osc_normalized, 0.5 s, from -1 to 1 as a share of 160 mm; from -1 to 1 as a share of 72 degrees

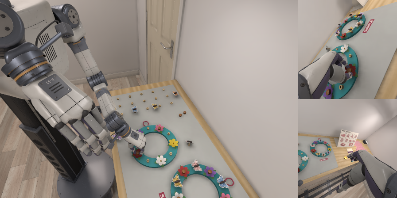R 450 -221 506, 0 0 -100, 98 -21 0, 96, tips 15 -12 123, 21 106 124, 4 106 125, -13 107 122, -28 104 102. L 467 1 42, -1 0 -100, -100 -9 1, 5, tips 16 -32 124, 16 -60 126, 6 -45 63, -10 -43 56, -22 -42 51. Base. Camera 649 -390 800, -22 70 -68, 95 30 0

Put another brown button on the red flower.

[0.000, 0.000, 0.000, 0.000, 0.000, 0.000, -1.00, 0.000, 0.000, 0.000, 0.000, 0.000, 0.000, 0.000, 0.000, 0.000, 0.000, 0.000, 0.000, 0.000, 0.000, 0.000, -0.001, 0.000, 0.013, 0.000, 0.000, 0.000, 0.78, -0.004, 0.105, 0.023, -0.012, -0.096, 0.021, 0.000, 0.000, 0.000, 0.000, 0.000, 0.000, 0.000, 0.000, 0.000, 0.000, 0.000, 0.000]
